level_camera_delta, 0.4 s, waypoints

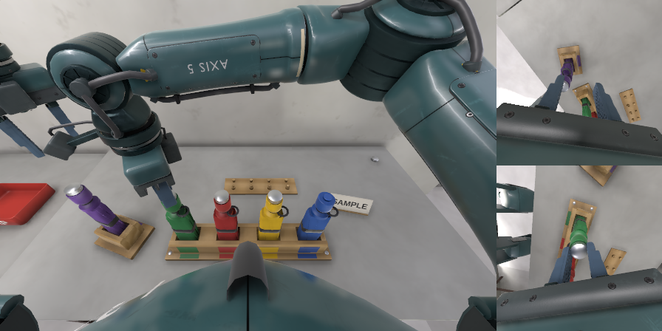R -150 271 198, 0 100 1, -49 -1 87, 26. L -362 206 269, 0 100 0, 64 1 77, 48. Base. Head 0 45. Camera 499, 0 71 71, 100 0 0

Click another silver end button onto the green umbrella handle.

R500505500500500499474 L499501501500500500500 B500500500
